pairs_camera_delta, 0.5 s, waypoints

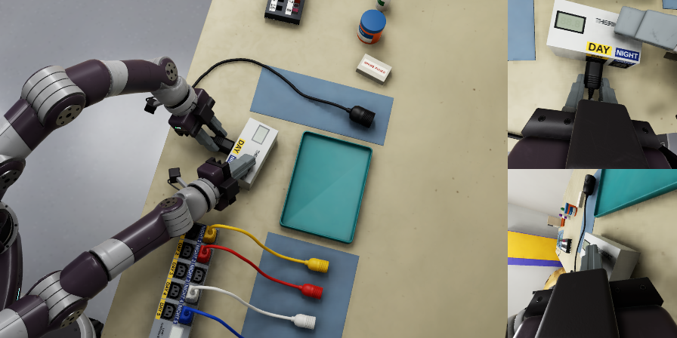R -14 -17 1791, 64 -50 58, 15 83 54, 0. L -84 -65 1846, 49 56 67, -44 82 -37, 29. Camera 1712, 6 -38 -92

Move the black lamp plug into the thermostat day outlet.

R: position x=-4 y=+11 z=+20 rotation rx=-2.2 ry=-1.9 rz=+0.4 | L: position x=+3 y=-1 z=-2 rotation rx=-0.1 ry=-0.1 rz=+0.1 grip=-29
